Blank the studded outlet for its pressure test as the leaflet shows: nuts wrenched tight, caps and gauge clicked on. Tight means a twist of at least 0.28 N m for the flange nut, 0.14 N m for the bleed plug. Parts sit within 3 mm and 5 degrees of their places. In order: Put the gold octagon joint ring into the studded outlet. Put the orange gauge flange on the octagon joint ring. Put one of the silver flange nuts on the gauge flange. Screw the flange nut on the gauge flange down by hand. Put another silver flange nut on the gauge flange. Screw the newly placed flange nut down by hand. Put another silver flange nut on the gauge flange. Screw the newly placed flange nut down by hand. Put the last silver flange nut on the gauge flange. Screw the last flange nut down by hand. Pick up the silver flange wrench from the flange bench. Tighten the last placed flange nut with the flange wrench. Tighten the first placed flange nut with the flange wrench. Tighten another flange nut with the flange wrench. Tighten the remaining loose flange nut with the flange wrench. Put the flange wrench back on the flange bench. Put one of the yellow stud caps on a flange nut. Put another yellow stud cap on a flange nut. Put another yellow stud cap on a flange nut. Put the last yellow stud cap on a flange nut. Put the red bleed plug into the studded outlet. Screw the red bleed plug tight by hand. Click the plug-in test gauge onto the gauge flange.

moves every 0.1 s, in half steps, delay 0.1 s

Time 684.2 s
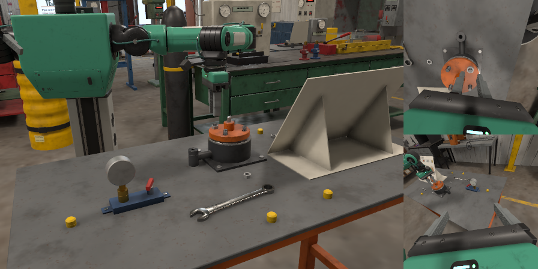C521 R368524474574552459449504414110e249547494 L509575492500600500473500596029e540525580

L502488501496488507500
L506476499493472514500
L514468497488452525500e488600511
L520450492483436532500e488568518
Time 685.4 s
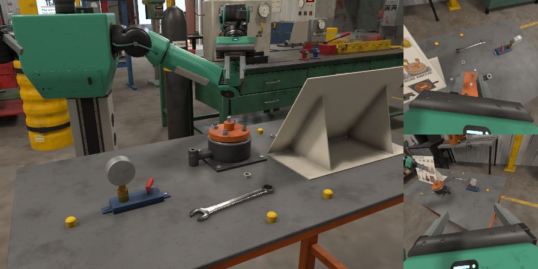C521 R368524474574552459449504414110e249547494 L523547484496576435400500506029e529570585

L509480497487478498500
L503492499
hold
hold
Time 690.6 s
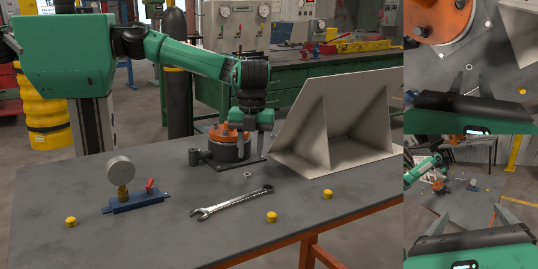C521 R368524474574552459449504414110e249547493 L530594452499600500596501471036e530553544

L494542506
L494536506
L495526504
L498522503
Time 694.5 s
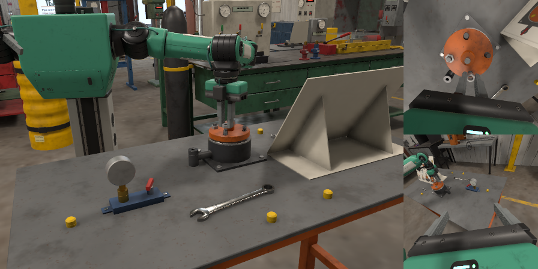C521 R368524474574552459449504414110e249547493 L516581477500600500581500442018e538538567

L499508502
L499510502
hold
L499510502
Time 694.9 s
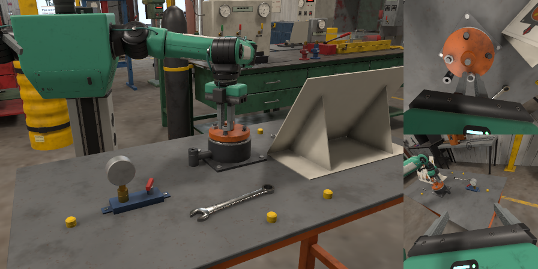C521 R367524474574552459449504414110e249547493 L516582477500600500581500442018e538538567

hold
L501496503498500499500
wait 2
L501496503499538497500
L501496503499578497500
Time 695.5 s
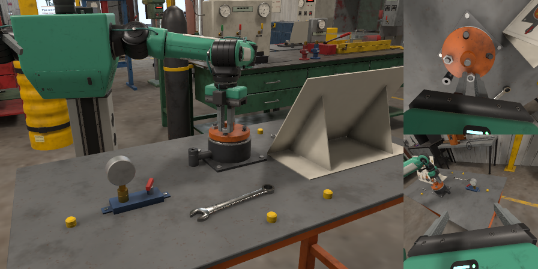C521 R368524473574552459449504414110e249547493 L516583477500600500581500442018e538539567

L501496503499602497500
L501496503499612497500
L499496502499616497500
L499496502499618497500
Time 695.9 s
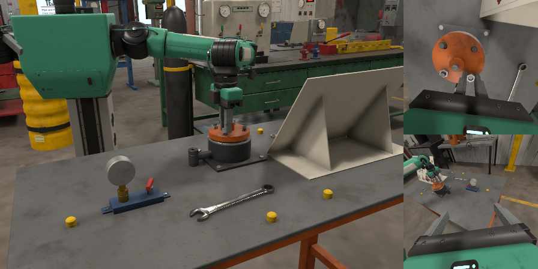C521 R368524473574552459449504414110e249547493 L516583477500600500537500407018e538538567

L499496502499618497500
L499498502499618497500
L498498503499616497500
L498498503499616497500
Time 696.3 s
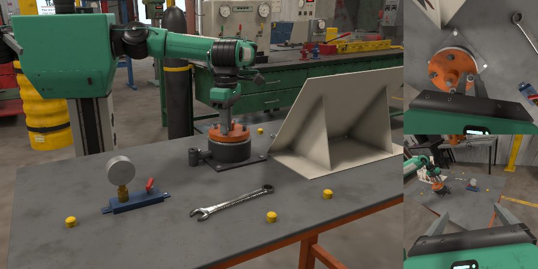C521 R368524474574552459449504414110e249547493 L516583477500600500443500418018e538539567

L498498503499618497500
L498496503499616497500
L498496503499616497500
L498496503499618497500
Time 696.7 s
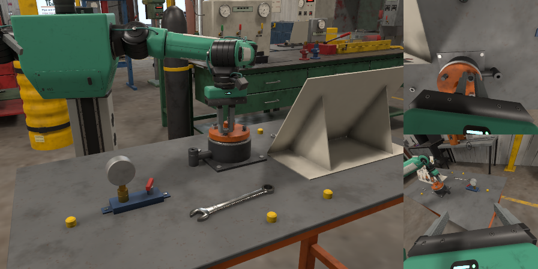C521 R368524474574552459449504414110e249547493 L516583476500600499401500489018e538538567

L498496503499616497500
L498496506499616497500
L498498506499616497500
L498498506501618496500
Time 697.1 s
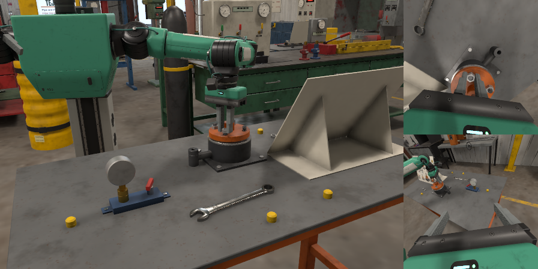C521 R368524473574552459449504414110e249547493 L515583477499600499427500569018e539538567

L499498504501618496500
L499498504499616497500
L499498504501616498500
L501498506501616496500
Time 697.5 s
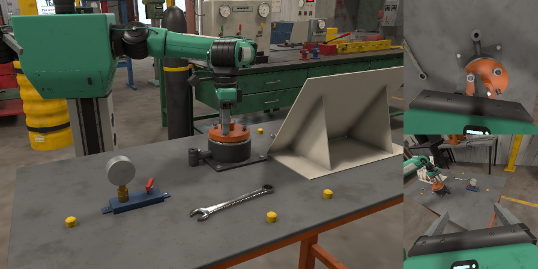C521 R368524474574552459449504414110e249547493 L515584477499600499505501600018e539538567

L501498506499618497500
L501496506499618497500e499496497
L501496506499616497500
L501496506499612497500
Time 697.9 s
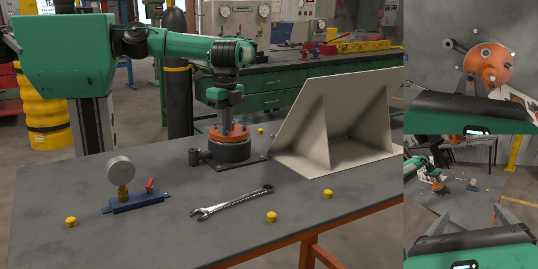C521 R368524473574552459449504414110e249547494 L515584477499600499580501560018e539537568

L502496504502588497500
L501496503502556497510
L501496503501528498509
L499498504500510500500
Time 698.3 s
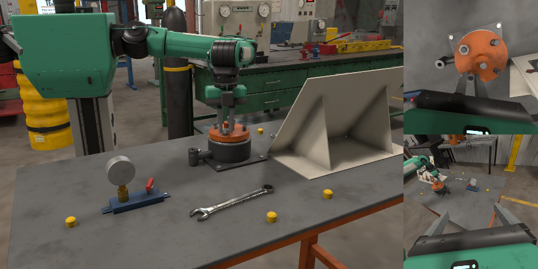C521 R368524474574552459449504414110e249547494 L516584477500600500600500500027e539537567

hold
L497498501
hold
hold
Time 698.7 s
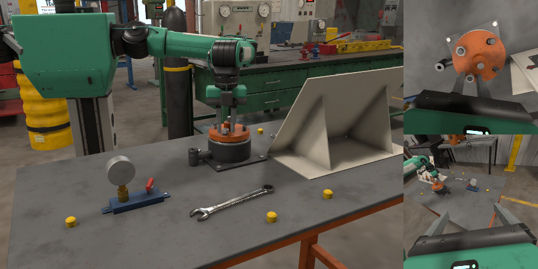C521 R368524474574552459449504414110e249547494 L516584477499600500600501496027e539537568

hold
hold
L499498502498462499500
L497498501500422500500
L497496501500400500500
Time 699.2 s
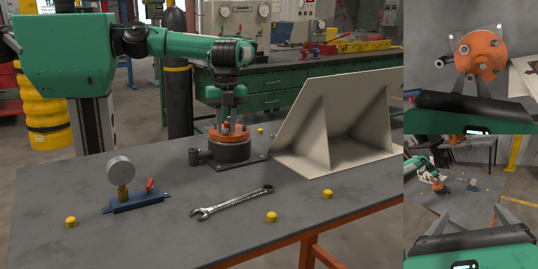C521 R368524474574552459449504414110e249547494 L516584477500600500599500515027e539537567

L497498501499390502500
L498498503499386502500
L498498503499384502500
L499496502499384502500
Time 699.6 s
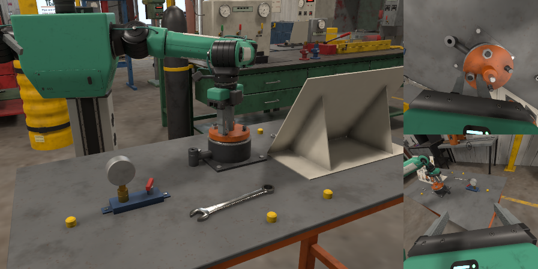C521 R368524474574552459449504414110e249547494 L516584477500600500557500582027e539537567

L497498501499384502500
L497498501499384502500e501496496
L499498502499384502500
L501496503499384502500
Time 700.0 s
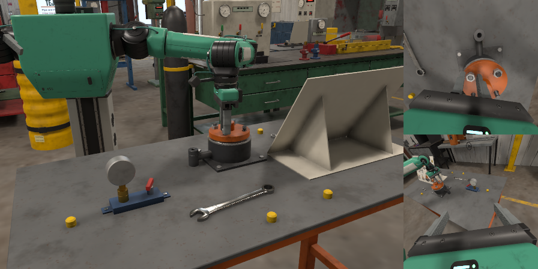C521 R368525474574552459449504414110e249547494 L516584477500600499476501597027e539537567

L498498503499384502500
L498498503500384500500
L499498502500384500500
L499496502499384502500
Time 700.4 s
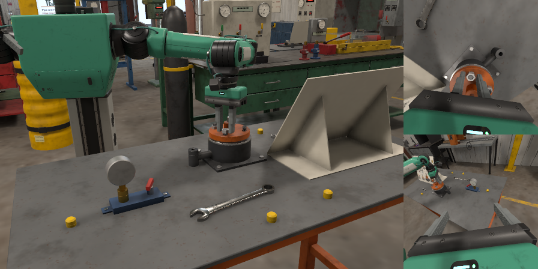C521 R368524474574552459449504414110e249547493 L516584477500600499411501545027e539537568

L499496502499384502500
L498496503499384502500
L496498502499384502500
L499498502499384502500
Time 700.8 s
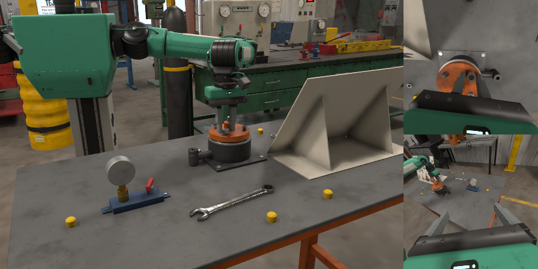C521 R368524474574552459449504414110e249547493 L516583477500600499408500461027e539537568

L499498502500386500500
L499498502500384500500
L496498502499384502500
L496498502499384502500
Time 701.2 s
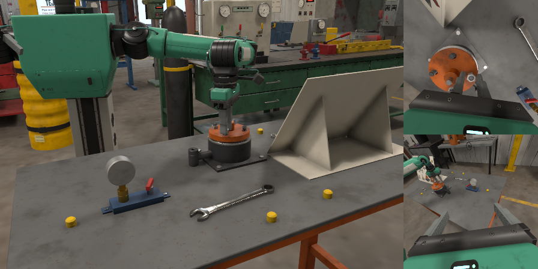C521 R368524474574552459449504414110e249547493 L516584477501600499469500405027e538538567

L498498503499390502500
L499498502499414502500
L499498502499442502486
L497498501500472500500
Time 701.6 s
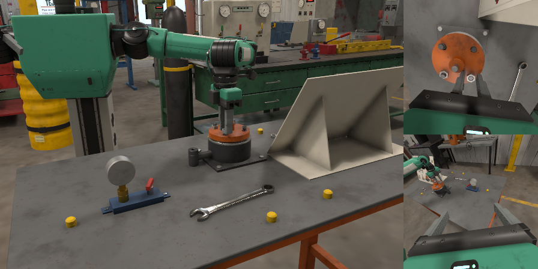C521 R368524474574552459449504414110e249547493 L516584477501600499538499408027e538538567

L498498503500490500500
hold
L498496503500506500500
L498496503501538498500
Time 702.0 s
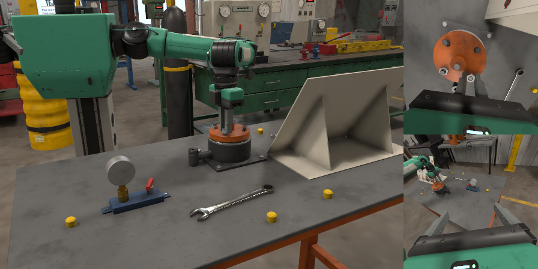C521 R368524473574552459449504414110e249547493 L516584477500600499546499411018e538538567

L496498502501574498500
L496498502501600498500
L498498503501612498500
L498498503501616498500
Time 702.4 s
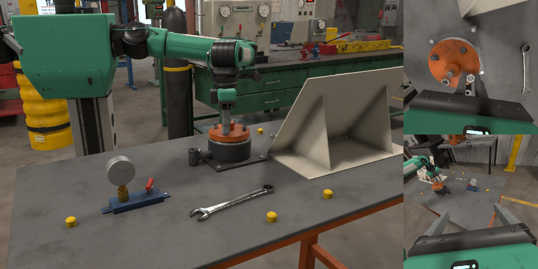C521 R368524474574552459449504414110e249547493 L516584477500600500491500400018e538539567

L497498505501616498500
L497498505501616498500
L497498505501618498500
L498498506501618498500
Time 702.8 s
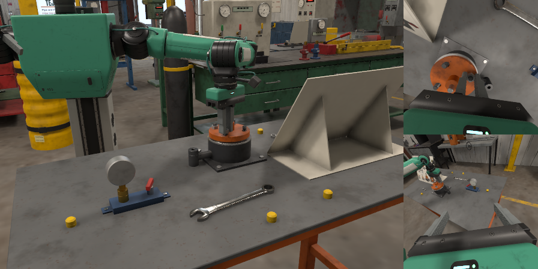C521 R368525473574552459449504414110e249547493 L516584476500600499419500442018e538538567

L498498506499616497500
L498498506499616497500
L498498506502616497500
L500498507502618497500
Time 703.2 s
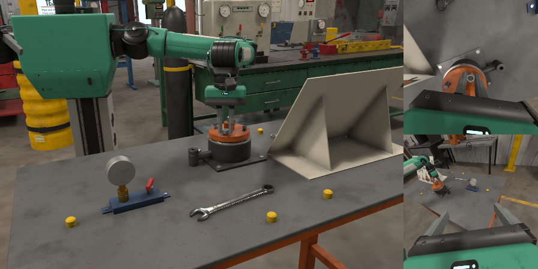C521 R368524473574552459449504414110e249547493 L515584476500600498403500523018e539538568

L501498506502618497500
L501498506501616496500
L501498506501616496500
L501498506501616496500
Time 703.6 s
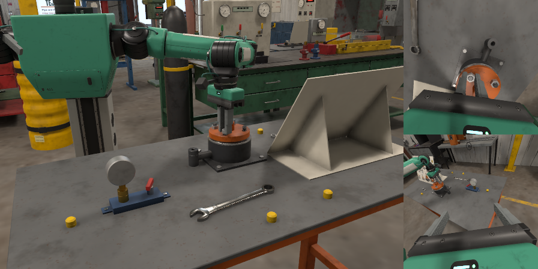C521 R368524474574552459449504414110e249547493 L515584477499600499445500584018e539538567

L502496504499618497500
L502498504499616497500e501492496
L502498504501616496500
L502498504501616496500
